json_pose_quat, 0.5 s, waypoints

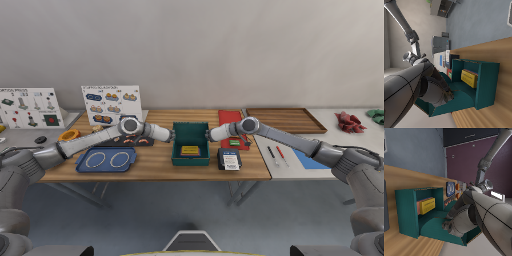R 599 -96 1083, 65 31 -69, -43 90 0, 0, tips 17 43 133, 18 56 136, 7 48 68, -11 46 61. L 597 113 1083, 65 -30 -70, 42 91 0, 0, tips 18 -46 134, 18 -59 135, 7 -48 68, -11 -46 61. Base. Head 0 46. Camera 137 0 1624, 69 0 -72, 0 -100 0
{"right": {"position": [0.599, -0.096, 1.083], "rotation": [0.383, -0.202, 0.897, 0.085], "gripper": 0.000, "thumb": [0.017, 0.043, 0.133], "index": [0.018, 0.056, 0.136], "middle": [0.007, 0.048, 0.068], "ring": [-0.011, 0.046, 0.061]}, "left": {"position": [0.597, 0.113, 1.083], "rotation": [0.381, 0.198, 0.899, -0.082], "gripper": 0.000, "thumb": [0.018, -0.046, 0.134], "index": [0.018, -0.059, 0.135], "middle": [0.007, -0.048, 0.068], "ring": [-0.011, -0.046, 0.061]}, "base": [0.000, 0.000, 0.000], "head": [-0.002, 0.799]}

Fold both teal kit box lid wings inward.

{"right": {"position": [0.573, -0.084, 1.059], "rotation": [0.432, -0.151, 0.886, 0.074], "thumb": [0.021, 0.073, 0.119], "index": [0.025, 0.024, 0.118], "middle": [0.007, 0.048, 0.067], "ring": [-0.011, 0.047, 0.060]}, "left": {"position": [0.572, 0.102, 1.059], "rotation": [0.432, 0.148, 0.887, -0.071], "thumb": [0.022, -0.078, 0.118], "index": [0.025, -0.026, 0.117], "middle": [0.007, -0.049, 0.068], "ring": [-0.011, -0.047, 0.060]}, "head": [-0.003, 0.798]}
